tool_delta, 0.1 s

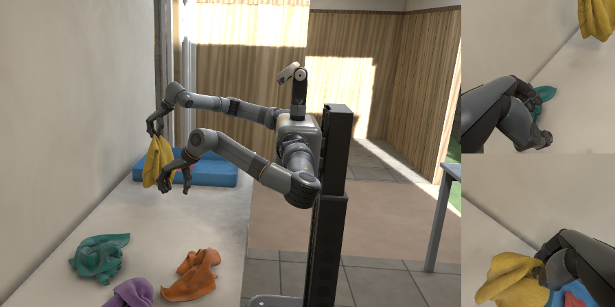R -320 484 1760, 10 99 -2, -99 10 10, 0, tips 17 45 121, 24 58 125, 6 57 125, -13 51 121. L -172 543 1295, 0 100 0, 94 0 -35, 50, tips 17 -14 124, 27 -80 125, 6 -80 125, -16 -80 121. Base. Camera 1605, 1 30 95, 100 -3 0

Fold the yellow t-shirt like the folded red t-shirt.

R516513503498500500500t504525487i498480491m500490495r500500500 L500500500500500500501t500500500i500500500m500500500r500500500 B500500500
